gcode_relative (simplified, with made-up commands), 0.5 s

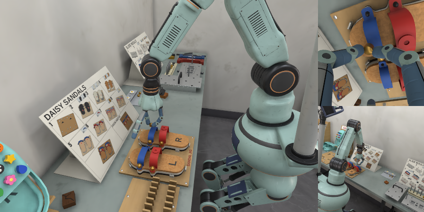R 395 119 88, 3 5 -100, -68 73 2, 80, tips 0 -21 146, 12 4 144, -96 56 128. Base. Camera 201 724 587, 21 -81 -54, -97 -24 -1

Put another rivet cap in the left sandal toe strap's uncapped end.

G91 G1 X-12.7 Y77.1 Z-22.4 A0.6 B0.0 C15.4 S64.9
